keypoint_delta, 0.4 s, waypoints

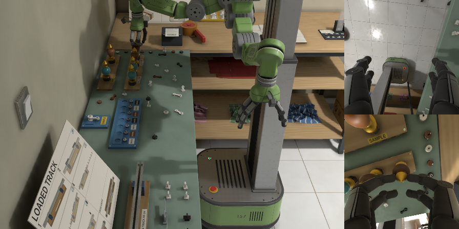R -180 918 2041, 0 100 1, 27 -1 96, 19, tips 19 -18 131, 18 18 131, -18 16 131, -18 -16 131. L 295 807 1163, 0 100 0, -100 0 -7, 126, tips 18 74 147, 18 -74 147, -18 -74 147, -18 74 147. Base. Camera 1016, 0 56 83, 100 1 0

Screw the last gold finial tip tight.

R496501494496500519505500479t500503497i500493496m500494497r500506497 L500500500500500500500500500 B500500500
